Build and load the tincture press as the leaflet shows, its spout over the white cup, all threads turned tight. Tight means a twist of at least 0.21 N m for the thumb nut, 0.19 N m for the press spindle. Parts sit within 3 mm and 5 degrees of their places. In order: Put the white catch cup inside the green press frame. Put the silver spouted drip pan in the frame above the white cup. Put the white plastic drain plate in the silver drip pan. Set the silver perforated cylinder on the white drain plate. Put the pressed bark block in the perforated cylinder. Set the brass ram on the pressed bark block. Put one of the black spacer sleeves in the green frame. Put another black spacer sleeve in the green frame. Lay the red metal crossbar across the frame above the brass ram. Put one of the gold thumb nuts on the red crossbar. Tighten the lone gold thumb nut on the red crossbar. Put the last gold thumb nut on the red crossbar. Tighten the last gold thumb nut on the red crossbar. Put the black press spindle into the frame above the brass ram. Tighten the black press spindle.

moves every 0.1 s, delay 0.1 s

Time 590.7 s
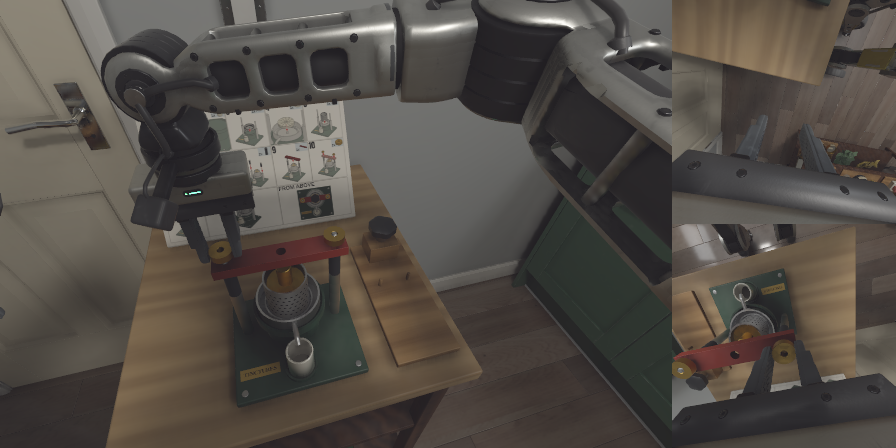C543 R464577323501600501403501475028e536515318 L411576293500600500525500403044e373524232

Re501499500
hold
hold
hold
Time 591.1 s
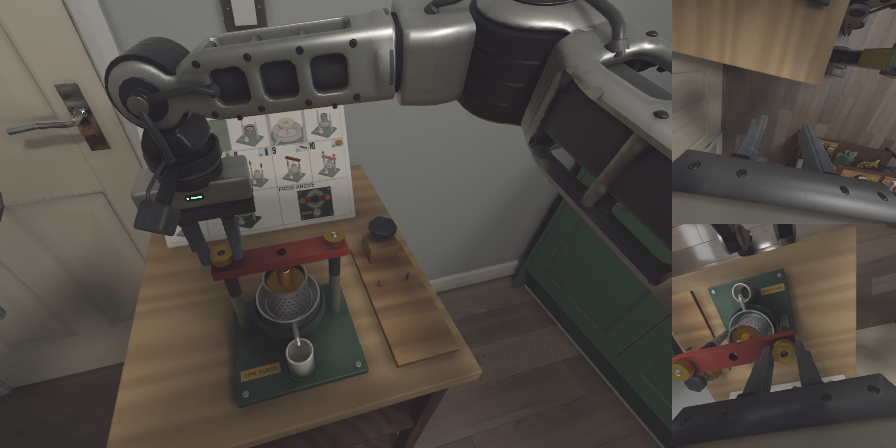C543 R464578322501600501403501475028e536516319 L411576293500600500525500403044e373524232

R501500500500508500500
R500500500499518501500
R500500500500532501500
R500500500500545500500
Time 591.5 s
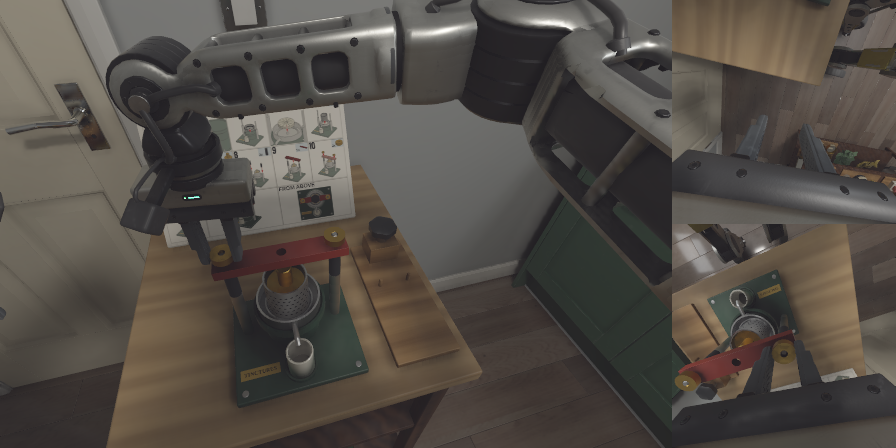C543 R464578322500600500400500494028e536516319 L411576293500600500525500403044e373524232

R500500501500552500500e499492498
R500500501500553500500
R500500501500553500500
R500500501500553500500
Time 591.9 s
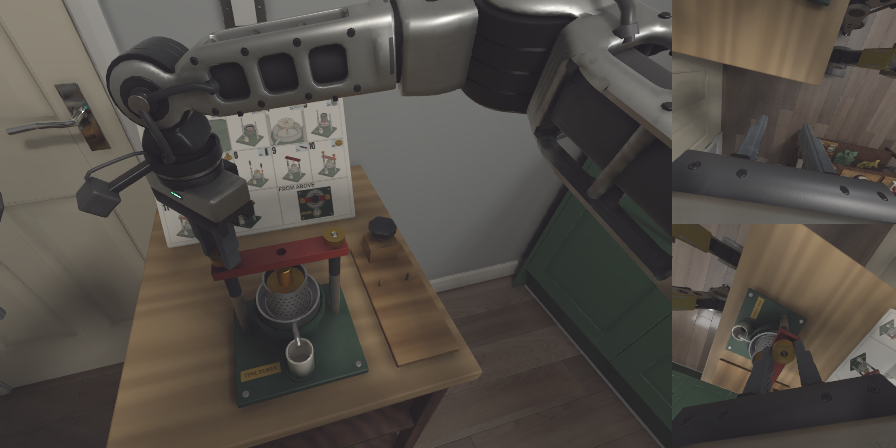C543 R464578323500600500424500565028e536513318 L411576293500600500525500403044e373524232

R500500501500552500500
R501500501500552500500e499490497
R501500501500553500500
R501500501500553500500
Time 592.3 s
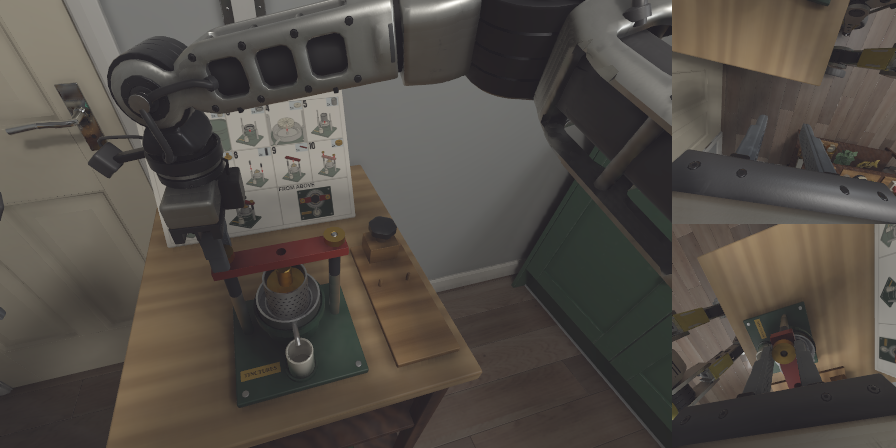C543 R464578322500600500482500598028e535510317 L411576293500600500525500403044e373524232

R501500501500553500500
R501500501500553499500
R501500501500553499500
R501500501500553499500
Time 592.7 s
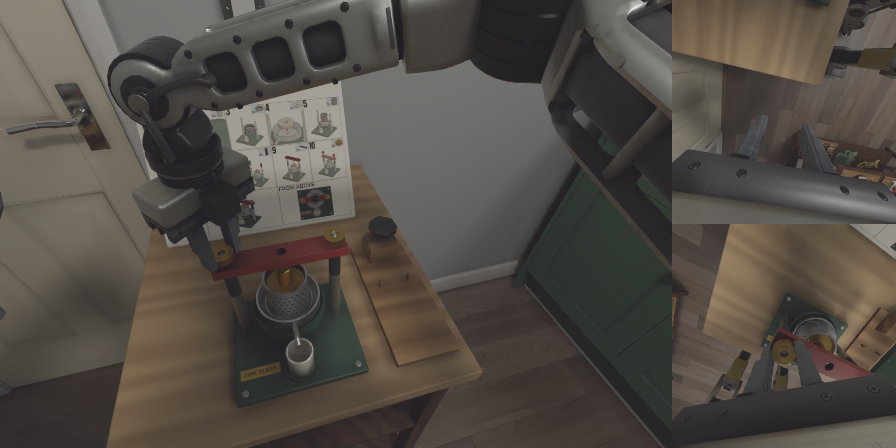C543 R464578323500600500566500575028e535507316 L411576293500600500525500403044e373524232

R501500501500552500500e496487494
R501500501500552500500
R501500501500553499500
R501500501500553499500
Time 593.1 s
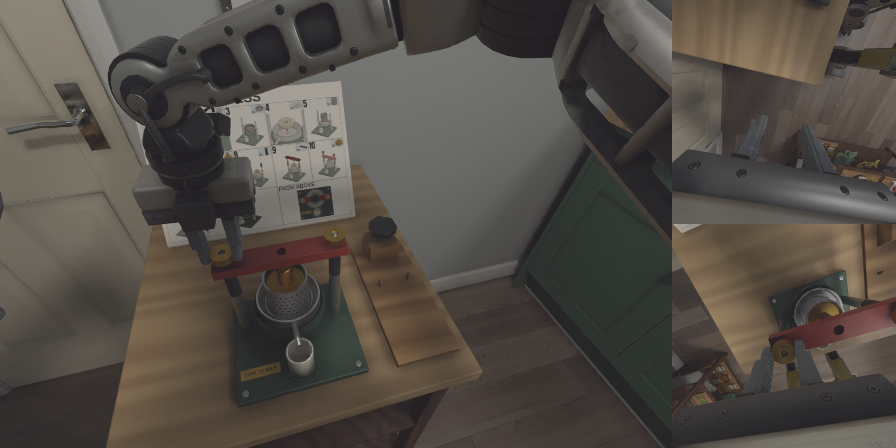C543 R464578323500600500600500506028e533502314 L411576293500600500525500403044e373524232

R501500500501553499500
R501500500501553499500
R501500500500553500500
R501500500500551500500
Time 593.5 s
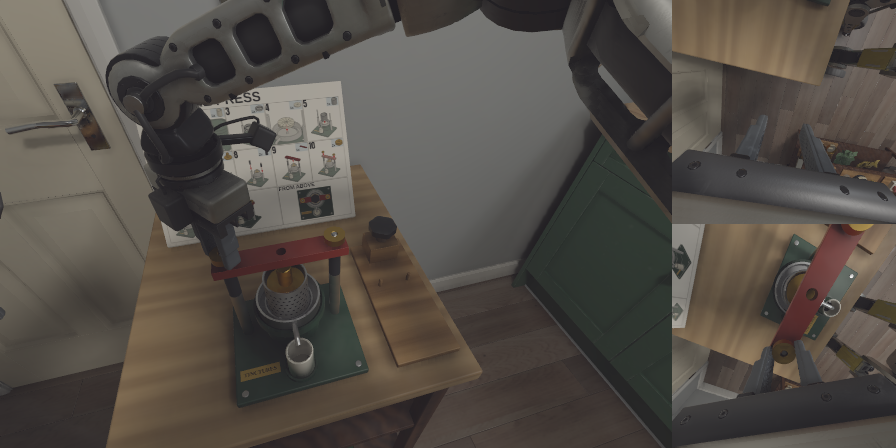C543 R464578322500600500574500433028e531497311 L411576293500600500525500403044e373524232

R501500500500541499500
R501500500500530499510
R501500500500516500509
R500500500500505500500
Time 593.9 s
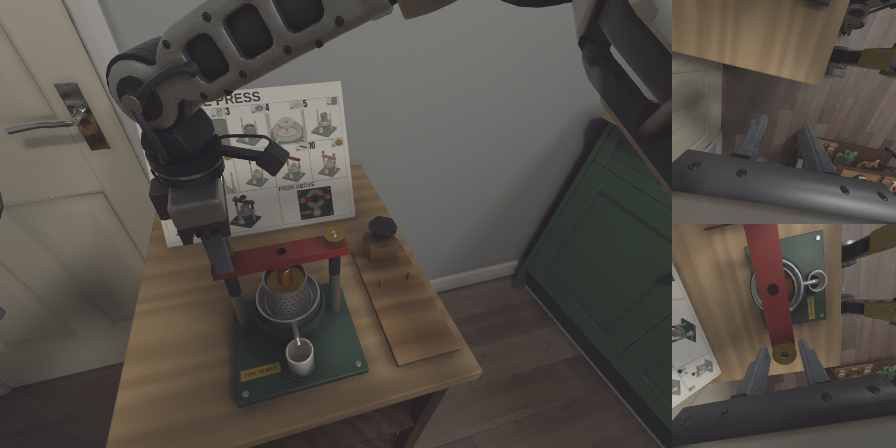C543 R465578323500600500527500404038e529494308 L411576293500600500525500403044e373524232

hold
R500500500500498500500
R500500499500492500500
R500500500500483500500
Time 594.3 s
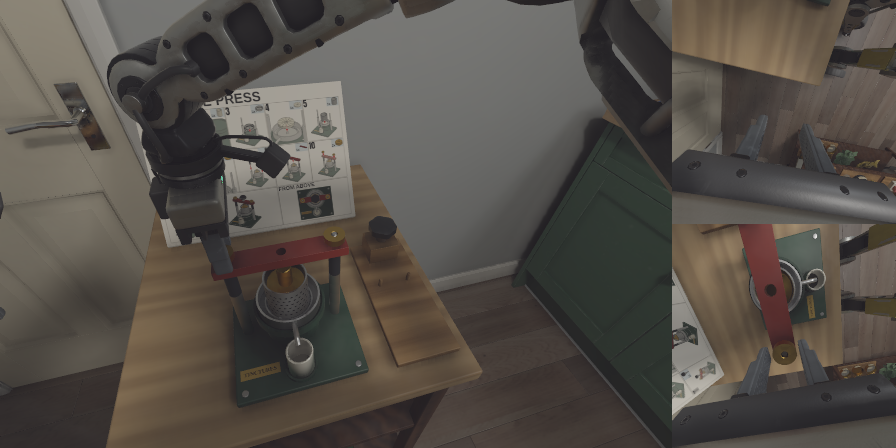C543 R465578323500600500528500404037e529493308 L411576293500600500525500403044e373524232

R499501500500467500500
R500501500500453500500
R500500500500447500500
R500500500500446500500
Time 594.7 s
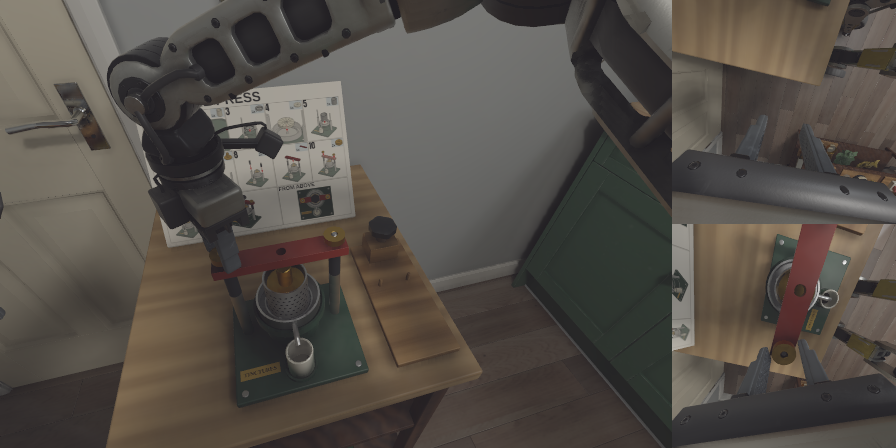C543 R465578323500600500574500433037e531496310 L411576293500600500525500403044e373524232

R500500500500446500500
R500500500500446500500
R500500500500446500500
R500500500500446500500
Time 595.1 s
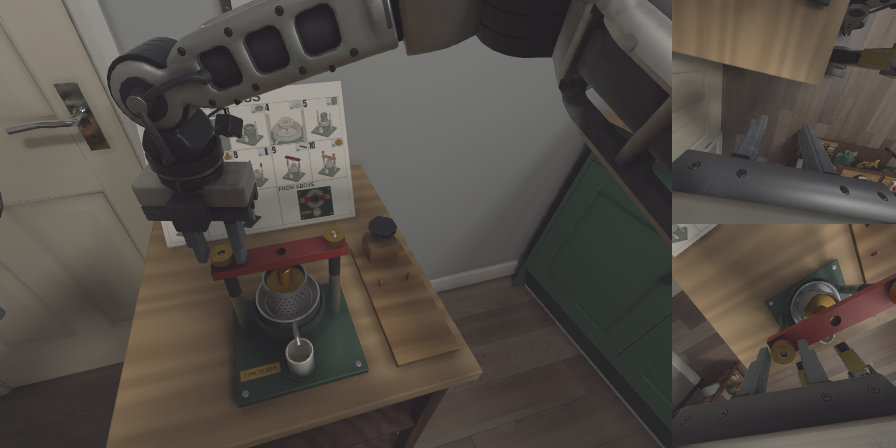C543 R465578322500600500600500508037e533502313 L411576293500600500525500403044e373524232

R500500500500446500500e502507503
R500500500500446500500
R500500500500446500500
R500500500500446500500
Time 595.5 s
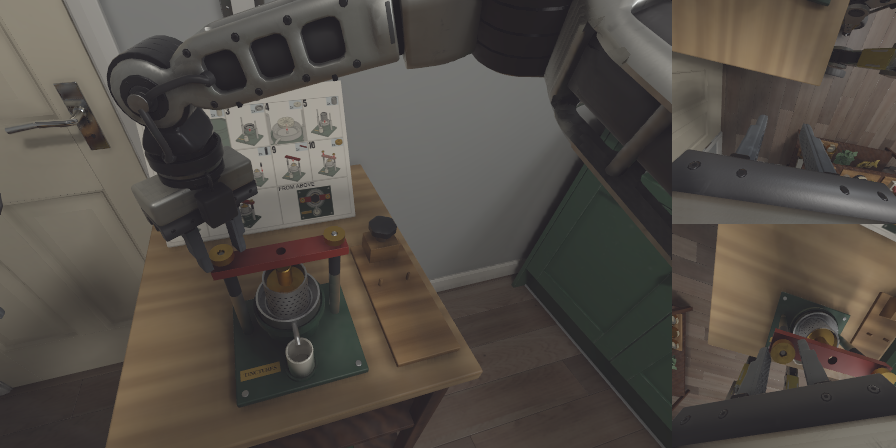C543 R465578322500600500562500578037e534505315 L411575293500600500525500403044e373524232

R500500501500446500500
R500500500500446500500
R500500500500446500500
R500500500500446500500
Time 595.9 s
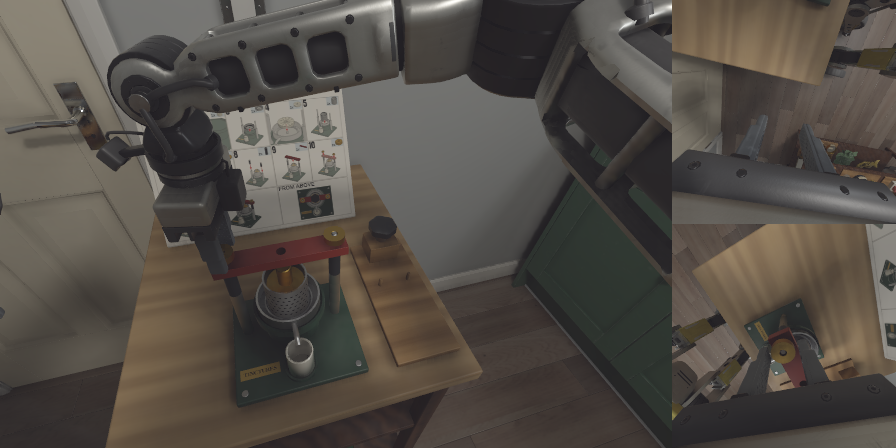C543 R465578323500600500486500599037e535510317 L411575293500600500525500403044e373524232

R500500500500446500500e501503501
R499500499500446500500
R500500499500446500500
R500501500500446500500
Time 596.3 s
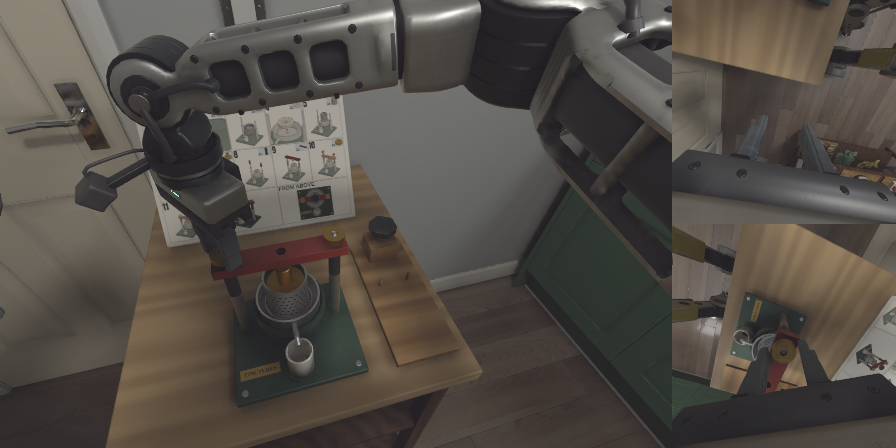C543 R464578322500600500418500558037e536512318 L411575293500600500525500403044e373524232

R500500501500446500500
R500500500500446500500
R500500500500446500500
R500500500500448500500
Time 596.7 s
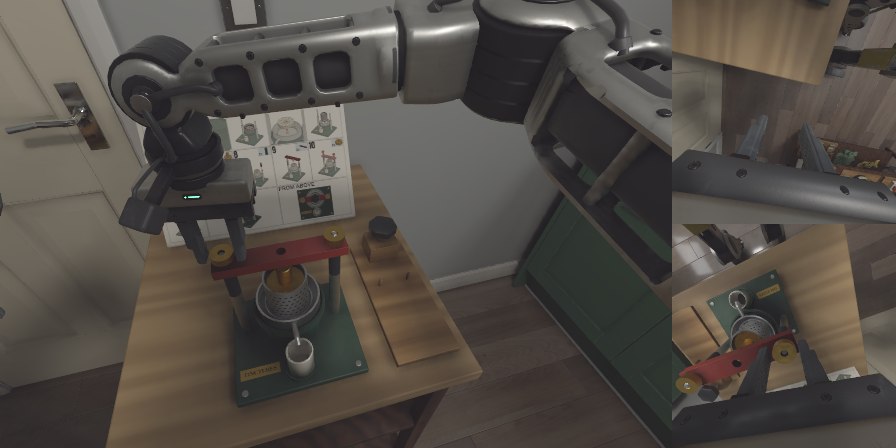C543 R465578322500600500402500480037e536516319 L411576293500600500525500403044e373524232

R500500500500457500500
R500500500500469499500
R500500500500484500500
R500500500500495500500
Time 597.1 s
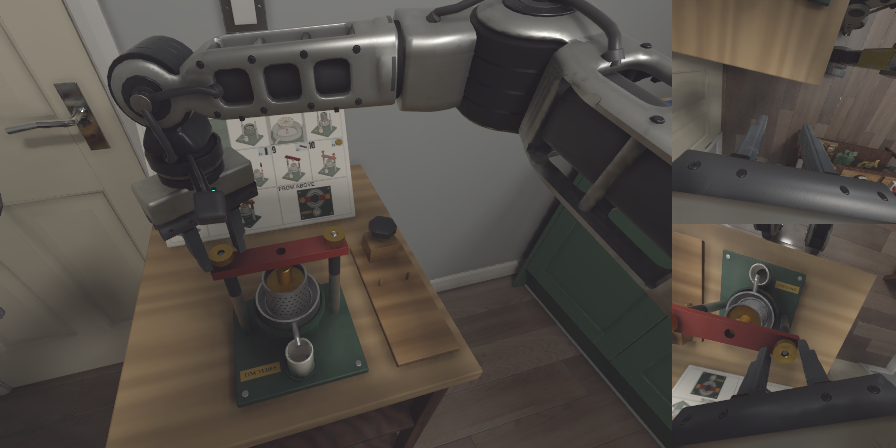C543 R465578322500600500428500430037e536518319 L411576293500600500525500403044e373524232

hold
R500500500500500500486
hold
hold
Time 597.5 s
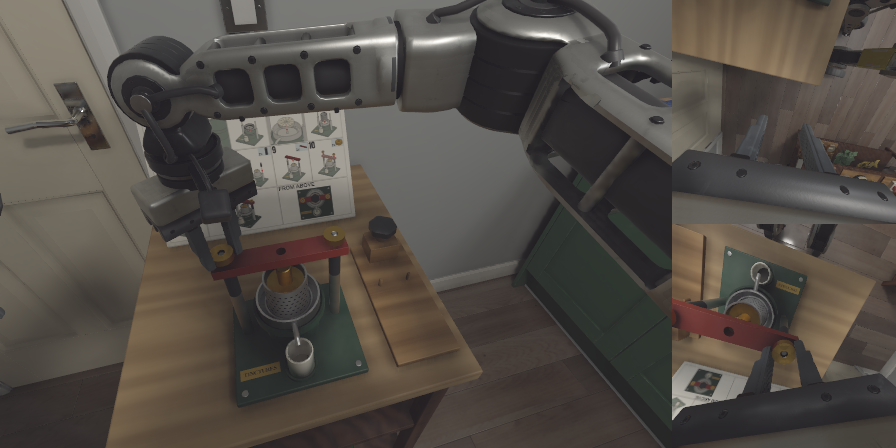C543 R465578322500600500430500429029e537518319 L411576293500600500525500403044e373524232

hold
R500500501500500500494
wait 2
R500500501500508500500e500494499
R500500501500519500500
R500500501500534500500
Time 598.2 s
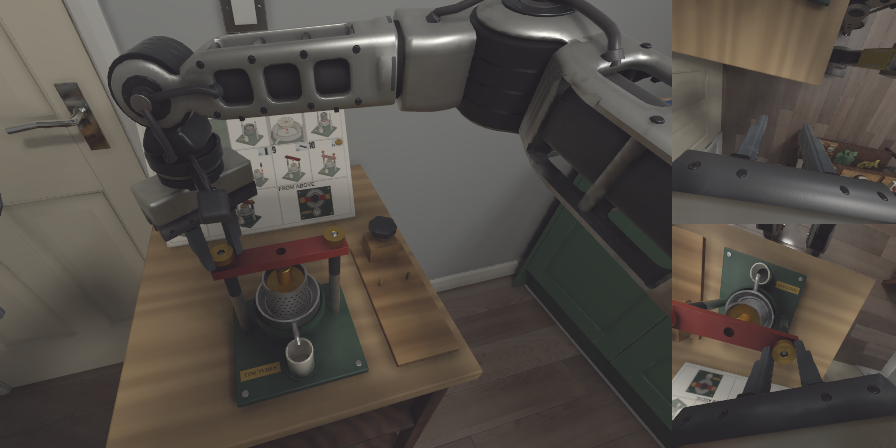C543 R464578322500600500427500432029e536517319 L411576293500600500525500403044e373524232

R501500501500547500500
R501500501501553500500
R501500501500554499500
R501500501500554500500
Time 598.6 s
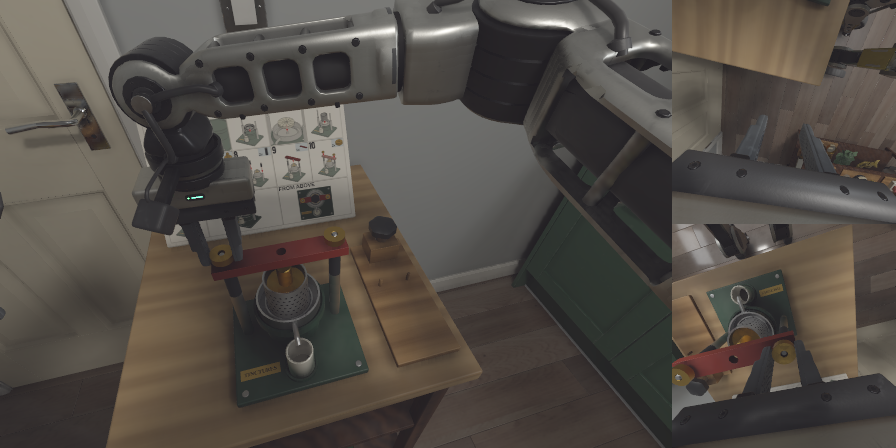C543 R464578322500600500402500479029e536515319 L411576293500600500525500403044e373524232

R501500501500555500500
R501500501500555499500
R501500501500554499500
R501500501500554500500e498489497
